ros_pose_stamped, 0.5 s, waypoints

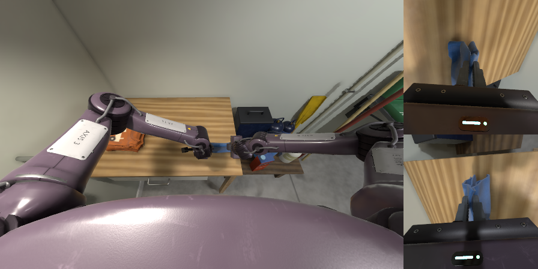R 479 -170 552, 54 3 -84, -84 0 -54, 8. L 477 -11 551, 54 -3 -84, 84 0 54, 7. Base. Head 0 58. Camera 127 -2 1236, 53 0 -85, 0 -100 0
right_pose: {position: {x: 0.4788, y: -0.1701, z: 0.5518}, orientation: {x: -0.684, y: 0.674, z: -0.187, w: 0.208}}
right_gripper: {position: 0.0079}
left_pose: {position: {x: 0.4774, y: -0.0110, z: 0.5512}, orientation: {x: 0.680, y: 0.677, z: 0.188, w: 0.208}}
left_gripper: {position: 0.0073}
base: {forward: 0.0000, left: 0.0000, turn_left: 0.000}
head: {pan: 0.000, tilt: 1.012}

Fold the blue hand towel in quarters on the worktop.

right_pose: {position: {x: 0.4260, y: -0.1699, z: 0.5309}, orientation: {x: -0.671, y: 0.664, z: -0.229, w: 0.236}}
right_gripper: {position: 0.0050}
left_pose: {position: {x: 0.4248, y: -0.0116, z: 0.5301}, orientation: {x: 0.668, y: 0.668, z: 0.230, w: 0.236}}
left_gripper: {position: 0.0053}
